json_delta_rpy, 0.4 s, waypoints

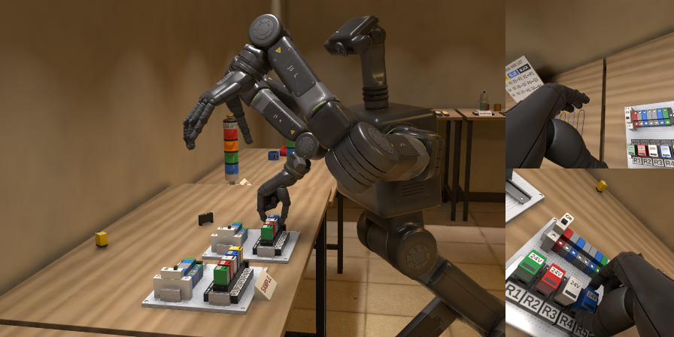R 297 -56 70, -1 1 -100, 90 -44 -1, 14, tips 15 25 124, 15 63 125, 6 45 63, -11 43 56, -22 42 51. L 486 233 337, 0 0 -100, -100 0 0, 96, tips 15 12 123, 21 -106 124, 4 -106 125, -13 -107 122, -28 -104 102. Base. Camera 688 1307 502, -24 -95 -20, -97 25 -3

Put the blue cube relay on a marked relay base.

{"right": {"position": {"x": 0.4, "y": 0.4, "z": -0.7}, "rotation": {"roll": 0.0, "pitch": -0.1, "yaw": 0.0}, "grip": 0.19, "thumb": {"thumb_x": -0.1, "thumb_y": -2.7, "thumb_z": 0.0}, "index": {"index_x": -0.2, "index_y": 3.5, "index_z": 0.3}, "middle": {"middle_x": 0.0, "middle_y": 0.1, "middle_z": 0.0}, "ring": {"ring_x": 0.2, "ring_y": -0.2, "ring_z": 0.0}, "little": {"little_x": 0.6, "little_y": -0.5, "little_z": 0.4}}, "left": {"position": {"x": -0.1, "y": 0.1, "z": 0.0}, "rotation": {"roll": 0.1, "pitch": 0.0, "yaw": 0.0}}, "base": {"forward": 0.1, "left": 0.0, "turn_left": 0.0}}
